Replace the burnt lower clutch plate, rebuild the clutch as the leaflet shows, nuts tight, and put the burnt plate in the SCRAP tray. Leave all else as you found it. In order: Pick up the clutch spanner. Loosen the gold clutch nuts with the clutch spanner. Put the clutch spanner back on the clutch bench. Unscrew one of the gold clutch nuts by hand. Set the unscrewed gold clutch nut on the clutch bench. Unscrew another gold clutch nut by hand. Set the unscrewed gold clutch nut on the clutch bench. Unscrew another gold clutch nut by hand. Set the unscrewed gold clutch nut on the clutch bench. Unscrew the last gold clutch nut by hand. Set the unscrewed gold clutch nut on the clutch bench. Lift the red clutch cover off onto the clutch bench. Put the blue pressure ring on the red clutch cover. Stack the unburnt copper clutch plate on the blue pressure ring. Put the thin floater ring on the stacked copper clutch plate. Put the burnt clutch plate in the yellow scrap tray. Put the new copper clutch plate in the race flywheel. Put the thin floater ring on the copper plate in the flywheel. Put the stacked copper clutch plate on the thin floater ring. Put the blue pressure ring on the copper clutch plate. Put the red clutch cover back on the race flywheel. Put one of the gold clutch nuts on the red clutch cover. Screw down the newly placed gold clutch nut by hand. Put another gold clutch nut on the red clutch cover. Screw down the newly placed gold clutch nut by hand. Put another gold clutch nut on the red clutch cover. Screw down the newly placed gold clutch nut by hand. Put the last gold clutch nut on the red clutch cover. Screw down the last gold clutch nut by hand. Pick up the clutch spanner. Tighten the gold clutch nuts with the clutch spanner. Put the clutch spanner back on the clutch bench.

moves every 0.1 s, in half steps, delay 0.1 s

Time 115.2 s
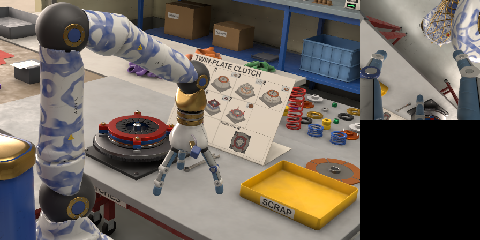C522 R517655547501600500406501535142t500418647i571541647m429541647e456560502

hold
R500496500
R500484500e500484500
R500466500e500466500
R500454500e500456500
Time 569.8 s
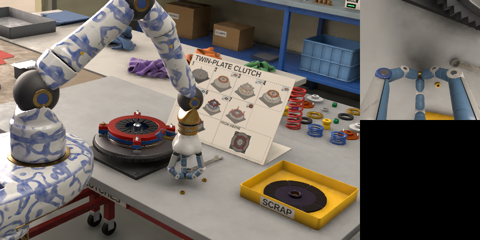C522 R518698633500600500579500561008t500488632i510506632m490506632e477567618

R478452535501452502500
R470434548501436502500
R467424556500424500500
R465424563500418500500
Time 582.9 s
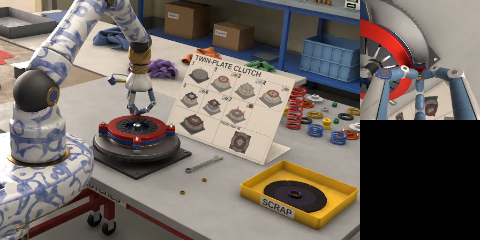C522 R475678707500600500548500588009t500488632i511506632m489506632e450569645

R502500499499624498500
R500500500500624500500
R500500500500622500500
R500500500499622498500
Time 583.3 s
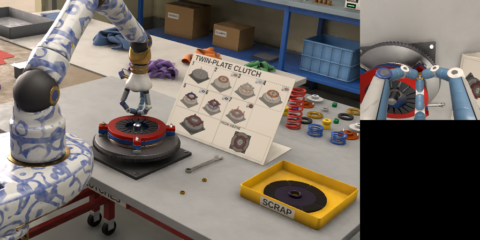C522 R475678707499600500598500517009t500487632i511506632m489506632e443569648

R500500500499624498500
R500500500499624498500
R500500500499622498500
R500500500499622498500
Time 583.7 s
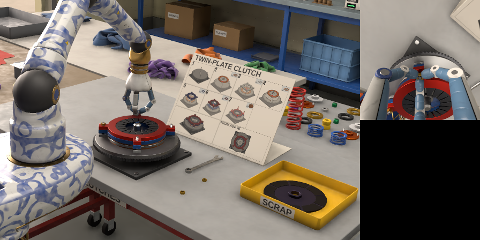C522 R475678707500600500575500434009t500487632i511506632m489506632e436570652

R502500499499624498500i495498498m505498497
R502500499500624500500t500501499i498499499m502499499
R502500499500614500500t500499500i501500500m499500500
R500500500499572498500t500498500i501501500m499500500
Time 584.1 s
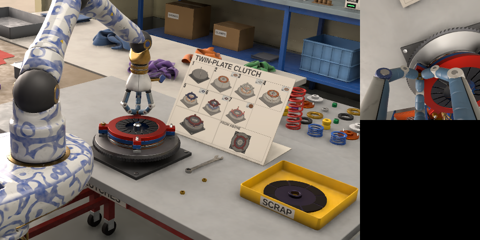C522 R475678707500600500495500400010t500487632i511506632m489506633e429573655

R500500500499520498500t500498500i502501500m499501500
R500500500500454500500t500498500i502501500m498501500
R502500499501404502500t500495500i505503500m495503500
R502500499501380502500m495503499
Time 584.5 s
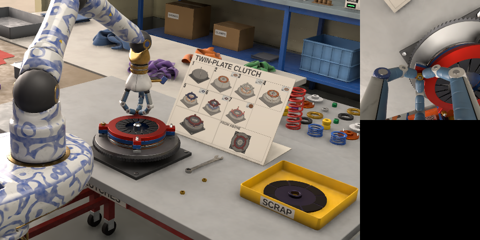C522 R475678707500600500498500400015t500484632i513507632m487507633e428574655

R500498500500378500500i503503500m496503500
R498498501500376500500t500498500
R500500500501376502500i501501500
R500500500501376502500
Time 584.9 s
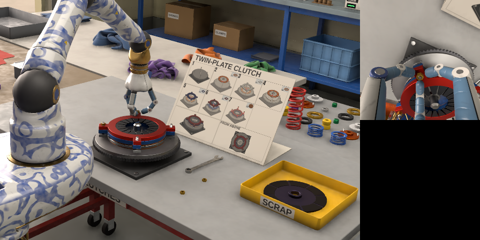C522 R475678707500600500577500436024t500480632i517510632m482510633e434571652

R500500500501378502500
R500498500501378502500
R500498500501378502500
R500500500501378502500
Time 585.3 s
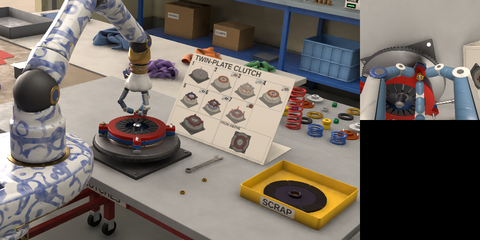C522 R475678707500600500598500519025t500479632i518510632m482510633e441569649

R500500500501376502500
R502500499501376502500
R500500497501376502500
R499500498500378500500
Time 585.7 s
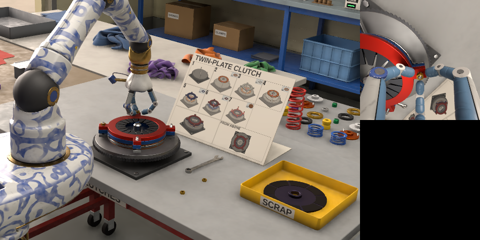C522 R475678707500600500545500589025t500479632i518510632m482510633e449568646

R500500500500378500500
R500500500501378502500
R500500500501378502500
R500500500501378502500
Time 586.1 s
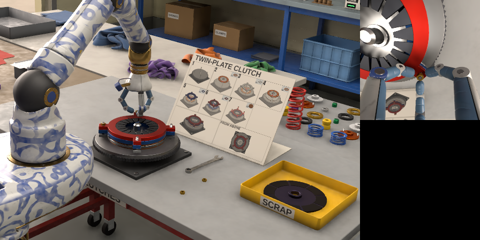C522 R475678707500600500459500591025t500479632i518510632m482510633e455569643

R500500500500378500500
R500500500500376500500
R500500500501376502500
R500498500501378502500
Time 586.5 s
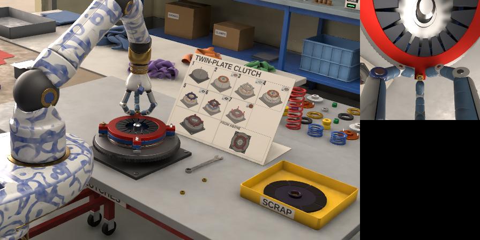C522 R475679707500600500403500525025t500479632i518510632m482510633e462571640

R500498500503378500500t500503500i498499500m502499500
R500500500503378500500t500505500i496498500m504497500
R500500500501378502500m504497500
R499500498500378500500t500504500i496498500m504497500
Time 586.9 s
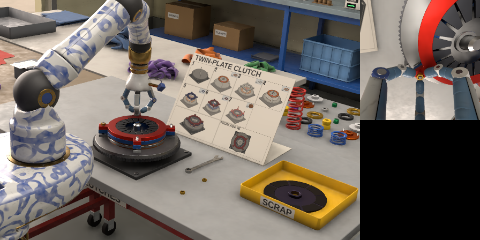C522 R475678707500600500420500440019t500483632i515509632m484509633e469574637

R500500500502386499500t500504500i496497500m505498500
R502500499501426502500i496497500m505498500
R500500500501472502500t500498500i496497500m501500500
R500500500500496500500t500500499i498499498m502499498
